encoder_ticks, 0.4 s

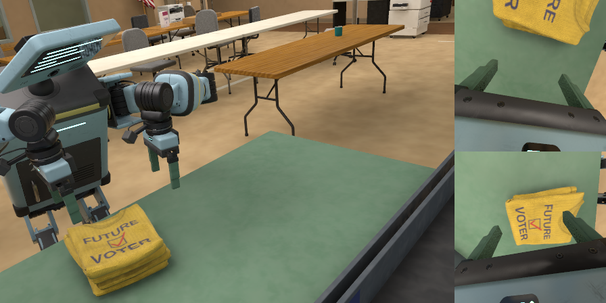R joints 145 23 -103 84 -65 88 146, 546 -100 1026, -1 5 -100, -100 -4 1, 110. L joints 129 31 -82 89 -80 101 -34, 540 148 1004, -3 -4 -100, -100 7 2, 110. Torso joints 363. Base. Camera 1374 -231 1453, -75 52 -41, 61 79 -10
3700,2313,877,3002,1309,3050,3708,110,3516,2403,1110,3064,1139,3196,1658,110,363,0,0,2048

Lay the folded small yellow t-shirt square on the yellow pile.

3748,2337,896,3066,1331,3091,3717,110,3575,2505,1087,3184,1186,3214,1681,110,362,0,0,2048
